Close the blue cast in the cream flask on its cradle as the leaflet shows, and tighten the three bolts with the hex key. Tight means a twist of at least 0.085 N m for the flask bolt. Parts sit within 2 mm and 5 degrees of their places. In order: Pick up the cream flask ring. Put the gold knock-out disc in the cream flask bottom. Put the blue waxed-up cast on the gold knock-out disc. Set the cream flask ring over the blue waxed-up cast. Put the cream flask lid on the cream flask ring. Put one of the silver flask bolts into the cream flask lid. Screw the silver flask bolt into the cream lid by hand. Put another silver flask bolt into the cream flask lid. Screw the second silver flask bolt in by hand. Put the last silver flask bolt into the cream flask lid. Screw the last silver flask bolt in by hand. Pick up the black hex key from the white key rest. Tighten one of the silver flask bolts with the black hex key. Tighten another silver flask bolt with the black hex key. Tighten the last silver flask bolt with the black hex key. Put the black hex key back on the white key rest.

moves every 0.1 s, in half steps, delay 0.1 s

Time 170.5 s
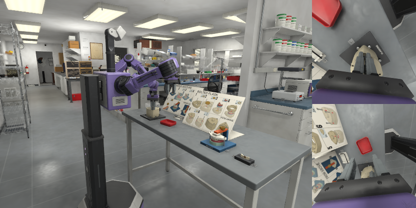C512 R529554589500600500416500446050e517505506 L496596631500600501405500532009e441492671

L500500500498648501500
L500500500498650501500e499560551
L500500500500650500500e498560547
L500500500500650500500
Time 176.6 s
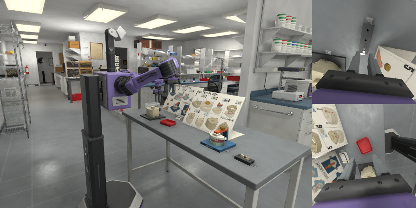C512 R529554589500600500416500446050e517505506 L507594699500600500583500555025e424525703

hold
L500518500
L500534500
L499550498
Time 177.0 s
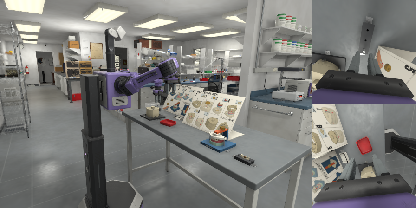C512 R529554589500600500416500446050e517505506 L507596699500600500584500555025e424526703

L499550498
L500536500
L500520500
hold
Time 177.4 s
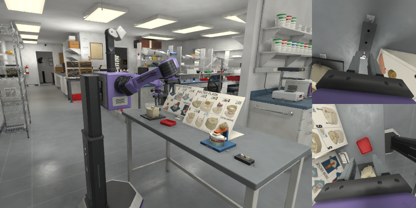C512 R529554589500600500416500446050e517505506 L507603699500600500584500555025e425528703

hold
hold
L500500500500500500474
hold
hold
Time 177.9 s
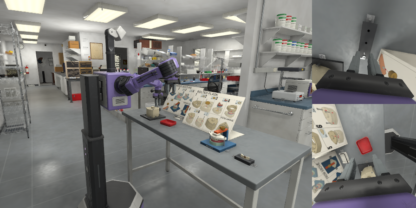C512 R529554589500600500416500446050e517505506 L507604699500600500584500555020e425529703

hold
L500496500
L500480500
L500458500e494486502
L499436498500498500500e491474502
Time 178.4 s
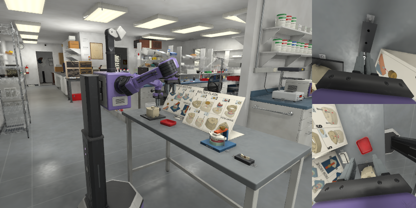C512 R529554589500600500416500446050e517505506 L507603699500600500584500555008e425528703

L496422495500492500500e488466501
L490418480500472500500e486458501
L481426462498446501500
L471442445498420501500
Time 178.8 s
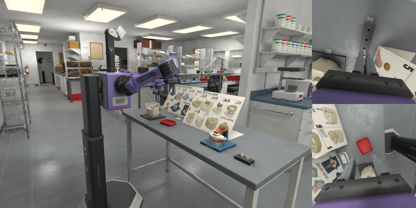C512 R529554589500600500416500446050e517505506 L507592698500600501581499559008e424523703

L464458432498402501500e478444497
L460468425498392501500e478444494
L460474420498386501500e480444490
L460476420498386501500e482442486
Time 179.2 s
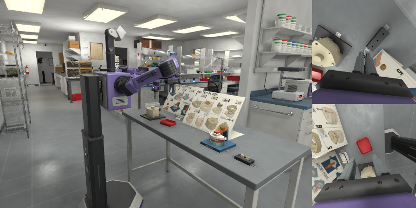C512 R529554589500600500416500446050e517505506 L502583688501600500543499590008e420514703

L458476419498384501500e484440482
L458476419498384501500e487438477
L458476419498384501500e488434471
L460478420498386501500e490432467
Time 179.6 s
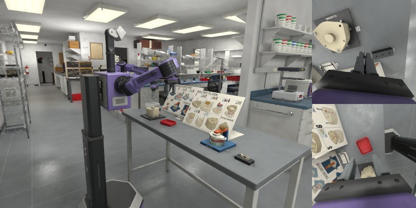C512 R529554589500600500416500446050e517505506 L495579675501600500480500598008e417505700

L458478421500386500500e490430460
L458478421500386500500e492428453
L459482423498386501500e493430448
L464502429498396501500e501440449
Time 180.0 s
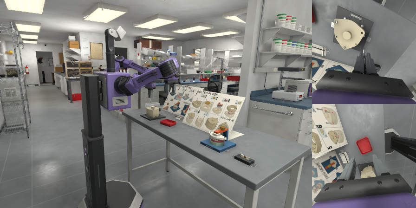C512 R529554589500600500416500446050e517505506 L488575662501600501425500566008e415493694

L470526440498412501500e512458456
L478546461500442500500e520480470
L488554481e523500487
L496540495
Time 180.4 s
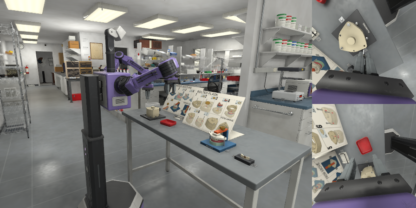C512 R529554589500600500416500446050e517505506 L483578652500600500402500519008e417485686

L500524500
hold
hold
hold
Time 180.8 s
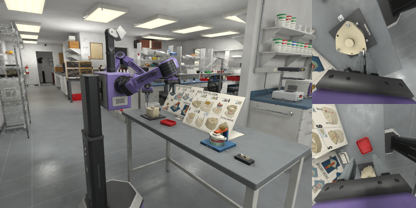C512 R529554589500600500416500446050e517505506 L482583651500600500401500515008e419486686

hold
hold
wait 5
L500502500
L500506500497500500500
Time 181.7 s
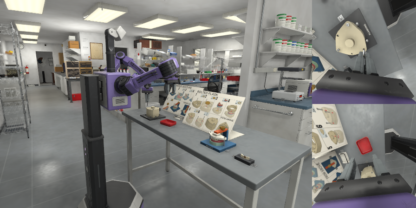C512 R529554589500600500416500446050e517505506 L483583651500600500401500515008e419486686

L499510498
L500514500
L500522500
L500528500
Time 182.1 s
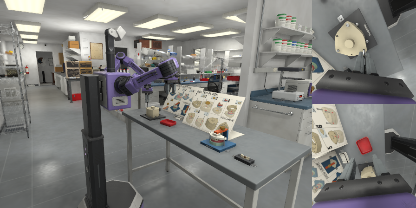C512 R529554589500600500416500446050e517505506 L483585651500600499401500515008e419487687

L499532498
L500534500
L500534500
L500534500e515516504
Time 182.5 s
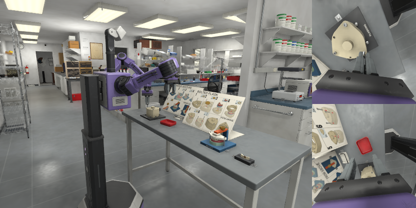C512 R529554589500600500416500446050e517505506 L483590651500600499401500515008e422488686

L500530500
L500524500
L500516500
hold
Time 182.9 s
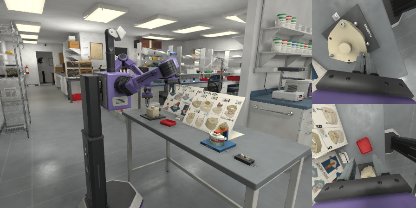C512 R529554589500600500416500446050e517505506 L483595651500600499401500515008e424490687

hold
hold
hold
L500502500500548500500
L498502501500596500500e492538536
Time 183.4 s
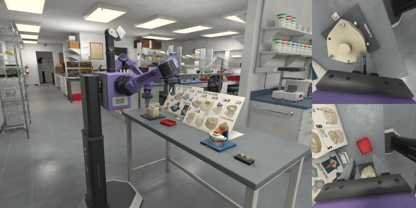C512 R529554589500600500416500446050e517505506 L483595651500600499401500515008e425491687

L498502501500634500500
L498502501500646500500e490558550
L498502501500650500500
L498502501500652500500e492556539
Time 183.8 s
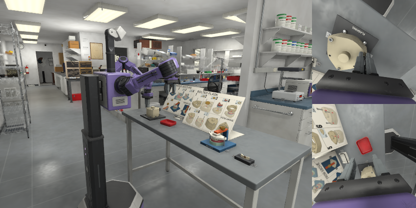C512 R529554589500600500416500446050e517505506 L483595651500600499428500569008e423497692

L498502501500652500500
L500502500500654500500e494560532
L500502500500654500500
L500502500500654500500
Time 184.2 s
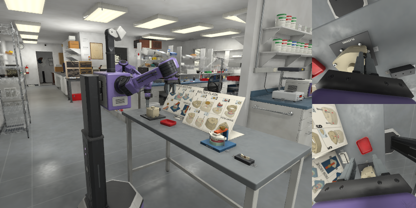C512 R529554589500600500416500446050e517505506 L482595651499600500505500600008e422505698

L501502502500652500500e496550521
L501502502500652500500
L501502502500652500500e493548518
L500502500500652500500e495550516
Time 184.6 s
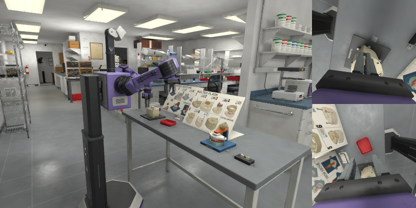C512 R529554589500600500416500446050e517505506 L482595651499600500579500562008e422513702

L500502500500654500500
L500502500500654500500e496544511
L500502500500654500500
L500502500500652500500e494544509
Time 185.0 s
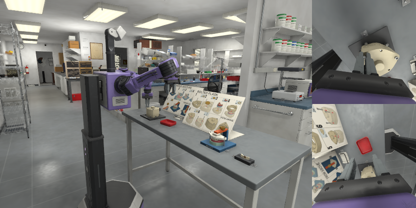C512 R529554589500600500416500446050e517505506 L483596651500600501598500480008e421521704

L500502500500652500500
L500502500500652500500e495544506
L500502500500654500500
L500502500500654500500e495548506
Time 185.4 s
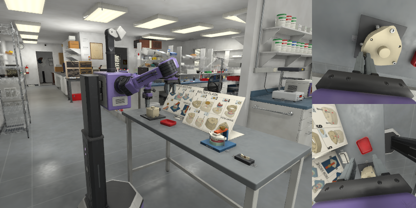C512 R529554589500600500416500446050e517505506 L483596651500600501549500413008e420527705

L500500500500654500500
L500500500500652500500e495540504
L500500500500652500500
L500500500500644500500e497538500
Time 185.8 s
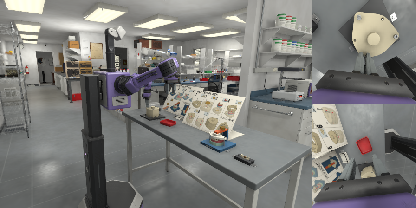C512 R529554589500600500416500446050e517504506 L483596651501600500466501406008e419534706

L500500500500604500500
hold
L500500500500522500500
hold
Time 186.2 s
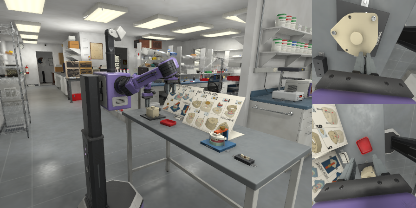C512 R529554589500600500416500446050e517505506 L483596651501600500416500446008e419538706

hold
hold
L498500501500452500510
L498498501501404502508e504474499
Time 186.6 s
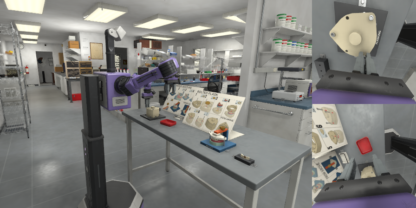C512 R529554589500600500416500446050e517505506 L483596651501600500414500448008e419538706

L498498501500366503500
L500498500498354501500e504468499
L500500500500350500500
L500500500500348500500e503468498
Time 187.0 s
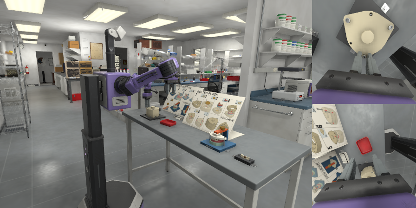C512 R529554589500600500416500446050e517505506 L483595651500600500460500408016e419534706

L500500500500348500500
L500500500500348500500
L500498500500348500500e504462495
L499498498500348500500
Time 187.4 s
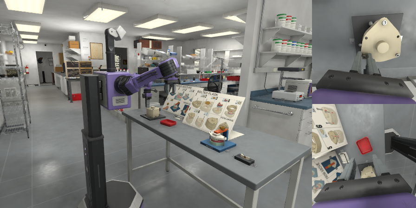C512 R529554589500600500416500446050e517504506 L483596651500600500543500410016e420528705

L499498498500348500500e504464492
L498500501500350500500
L498500501500350500500e504462489
L500500500500348500500
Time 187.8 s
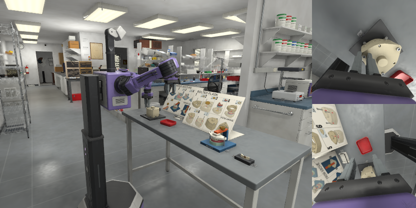C512 R529554589500600500416500446050e517505506 L483595651500600500597500474016e420521704

L500500500498348501500e506458485
L500500500498348501500
L500500500500348500500e505456484
L500498500500348500500
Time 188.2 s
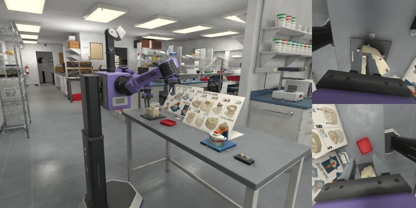C512 R529554589500600500416500446050e517505506 L483596651500600500583500556016e421514702

L498498501500348500500e506456478
L498500501500348500500
L498500501500348500500e507454472
L500500500500350500500
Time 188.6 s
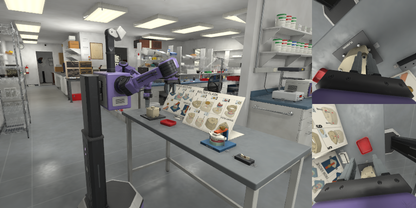C512 R529554589500600500416500446050e517505506 L483595651500600500511500599016e422506698

L500498500498350501500e509450466
L500498500500348500500e509448463
L500498500500348500500
L500500500500356500500e511450454
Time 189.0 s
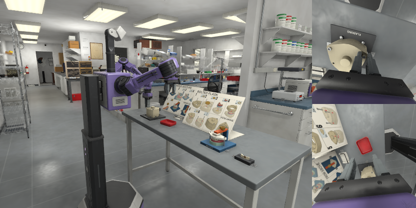C512 R529554589500600500416500446050e517505506 L482595651500600500432500574016e424498693

L501500502500396500500
hold
hold
L498500501500494500500
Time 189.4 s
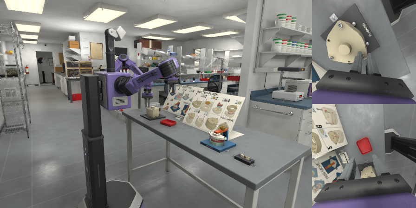C512 R529554589500600500416500446050e517505506 L483595651500600500402500518016e425491687

hold
hold
hold
L500500500500500500496
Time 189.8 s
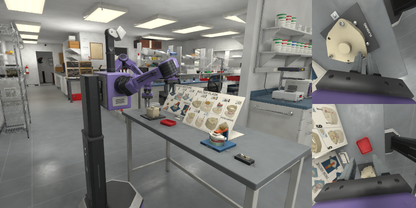C512 R529554589500600500416500446050e517505506 L482595651500600500401500515016e425491686

hold
L500500500500500500497
hold
L500500500500500500497
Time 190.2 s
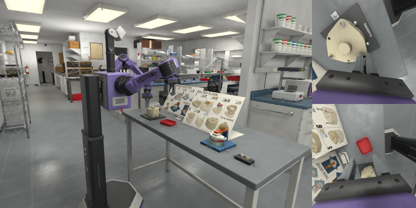C512 R529554589500600500416500446050e517505506 L483595651500600500401500515009e425491686

hold
L500500500500526500500
L500500500500572500500e493528528
L500500500500614500500
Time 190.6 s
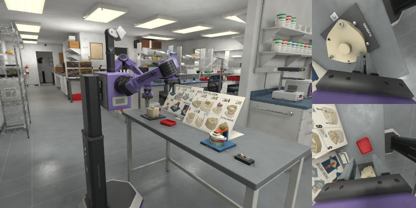C512 R529554589500600500416500446050e517505506 L483595651500600500402500522008e425491687

L500500500500638500500e489554548
L500500500499648498500
L500500500500650500500e490558543
L500500500500652500500
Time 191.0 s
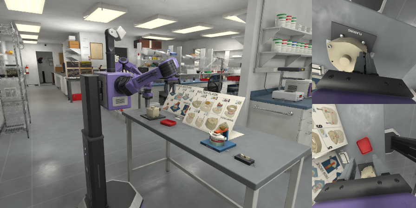C512 R529554589500600500416500446050e517505506 L483596651500600500444500583008e424498693

L500500500500652500500e491554532
L500500500500652500500
L500500500500652500500e492552526
L500500500500650500500
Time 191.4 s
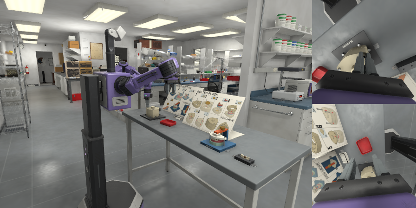C512 R529554589500600500416500446050e517505506 L483596651500600500527500596008e422507699

L500500500500650500500e494552522
L498500501500652500500
L498500501500652500500e495548516
L500500500500652500500
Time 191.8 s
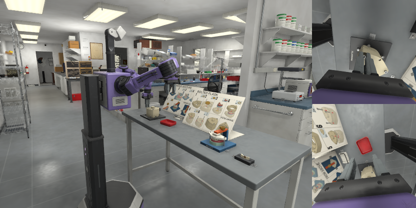C512 R529554589500600500416500446050e517505506 L483596651500600500590500543008e421515702

L500500500500652500500e496542511
L500500500500650500500
L500500500500652500500e494542509
L500500500500652500500
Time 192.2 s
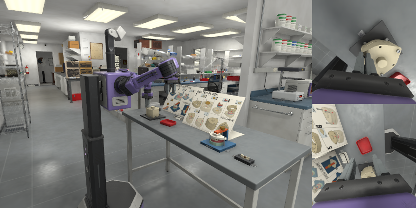C512 R529554589500600500416500446050e517505506 L483596651500600500591500460008e420522704

L500500500500652500500e496546508
L500500500500652500500
L500500500499650498500
L500500500499650498500e495542504
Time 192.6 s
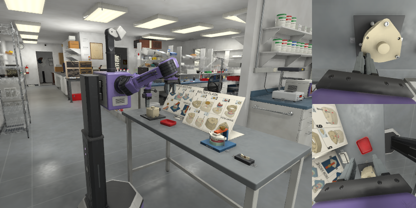C512 R529554589500600500416500446050e517504506 L482596651500600500529500404008e420528705

L500500500500652500500
L500500500500652500500
L500500500500652500500e496540501
L500500500500626500500
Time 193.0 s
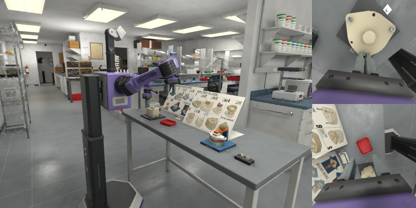C512 R529554589500600500416500446050e517505506 L483596651500600500447500415008e419534706

L500500500500580500500
hold
hold
hold
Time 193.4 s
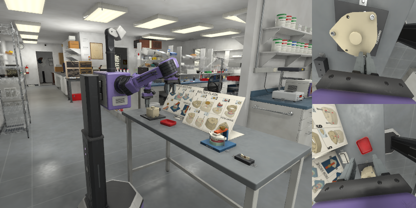C512 R529554589500600500416500446050e517504506 L483596651500600500415500447008e419539706

hold
L500500500500452500508
L500500500500406500500e503476500
L500500500500368500500
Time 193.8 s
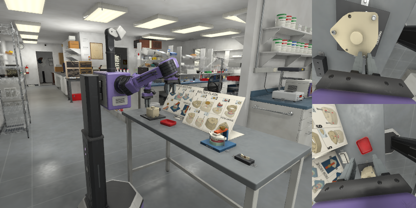C512 R529554589500600500416500446050e517504506 L482596651500600500422500438016e419538706

L500498500500354500500e503470500
L500498500500350500500
L500498500500348500500
L500500500500348500500e503464498
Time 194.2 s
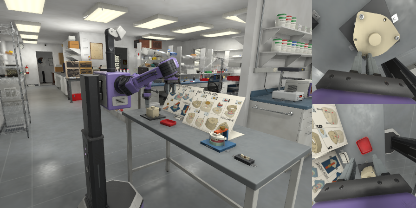C512 R529554589500600500416500446050e517504506 L483596651500600500491500400016e420533706

L500500500500348500500
L499500498500348500500e502468496
L500500500500348500500
L500498500500348500500
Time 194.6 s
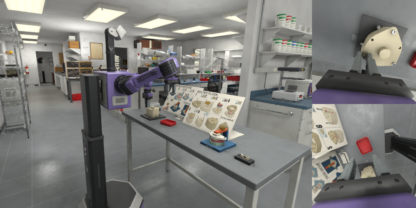C512 R529554589500600500416500446050e517504506 L483596651500600500570500428016e420526705

L500498500500348500500e503456490
L500498500500348500500e504460489
L500500500500350500500
L498500501500350500500e505460486
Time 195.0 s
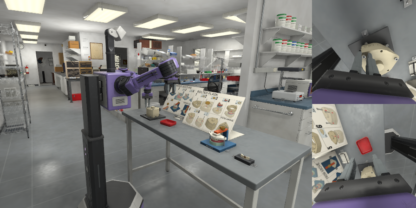C512 R529554589500600500416500446050e517505506 L483596651500600500600500506016e421520704

L498500501500348500500
L498500501500348500500e505458484
L500498500500348500500
L500500500498348501500e507456480
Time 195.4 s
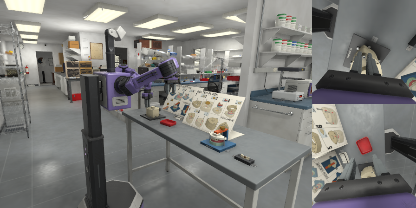C512 R529554589500600500416500446050e517505506 L483596651500600500561500579016e421512701

L500500500498348501500
L500500500500348500500e508454474
L500498500500348500500
L500498500500348500500e507450467
